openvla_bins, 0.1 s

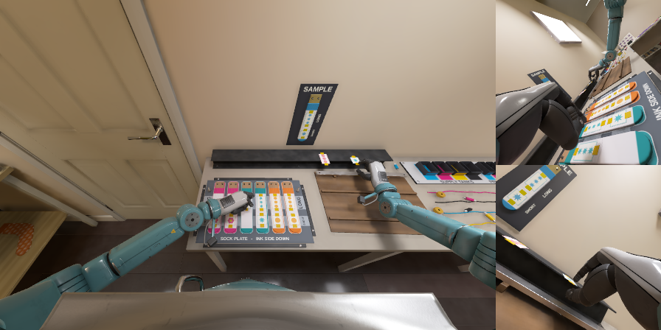R 495 9 728, 1 -17 99, 13 -98 -17, 9, tips 15 29 125, 15 64 126, 7 44 75. L 10 147 612, 51 29 81, -70 69 19, 0, tips 21 -44 80, 17 -47 124, 6 -43 75. Base. Head 0 50. Camera 628, 0 -64 -77

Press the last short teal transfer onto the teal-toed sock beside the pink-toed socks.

128 125 130 128 128 128 6 128 131 128 128 125 128 128 128 128 128 128 128 128 128 128 0 128 128 128 128 128 128 128 128 128 128 128 128 128 128
